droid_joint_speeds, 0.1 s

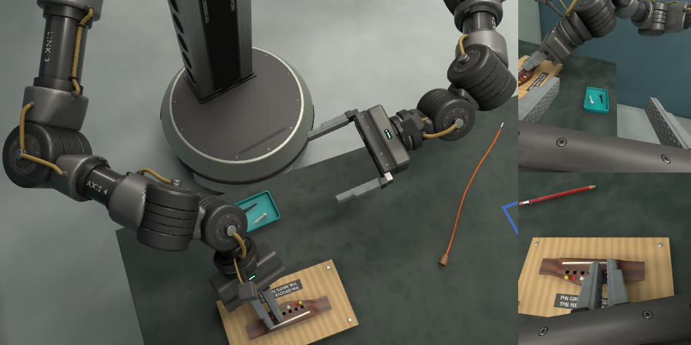R joints 58 42 -52 91 -55 -45 -79, 712 -315 45, 73 4 -69, 6 -100 0, 9. L joints 63 12 -58 74 -53 25 -135, 557 -111 135, -17 -96 -21, -98 18 0, 110. Torso joints 692. Camera 745 -363 868, -30 19 -94, 52 86 0

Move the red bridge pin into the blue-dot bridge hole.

[0.00, 0.00, 0.00, -0.01, 0.01, 0.00, -0.01, 0.81, 0.00, 0.00, 0.00, -0.01, 0.00, 0.01, 0.00, 0.00, 0.000]
